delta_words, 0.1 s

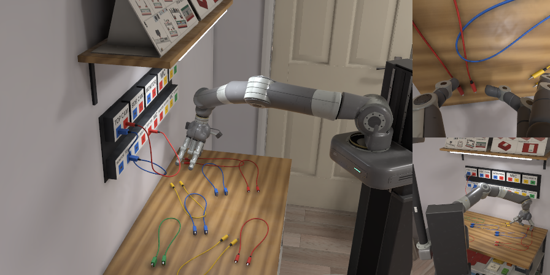R -46 1019 1966, -18 98 -2, -34 -8 -94, 55, tips 0 -61 177, 30 122 160, 0 17 158, -30 124 158. Base. Camera 1852, 0 42 91, 100 -1 0

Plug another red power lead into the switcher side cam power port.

R left 1 down 7 near 1 tipaway 0 open 9t500497499i500503497m500505503r500501499 B500500500
